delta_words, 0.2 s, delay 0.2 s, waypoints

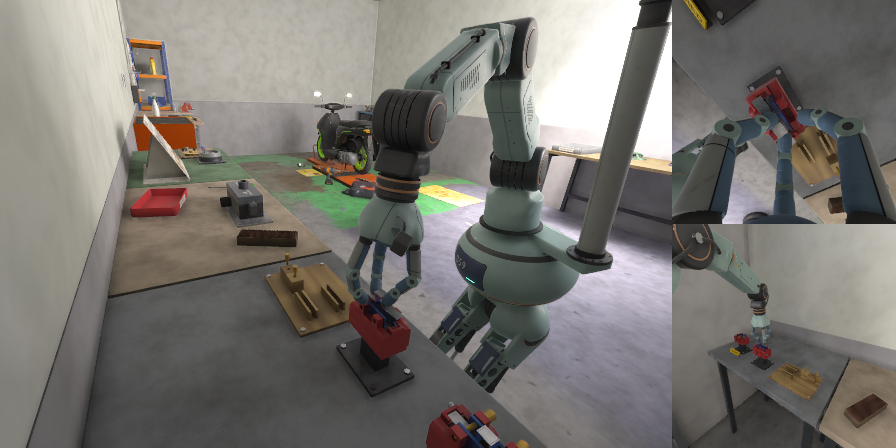R 77 282 415, -7 99 -8, -85 -2 53, 24, tips 0 -17 147, 22 13 146, -14 9 146. Base. Camera 428, 2 38 92, 100 -4 0

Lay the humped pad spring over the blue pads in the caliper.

R left 2 down 4 away 1 tipaway 1 cw 2 close 15t500501500i500500500m502497499 B500500500
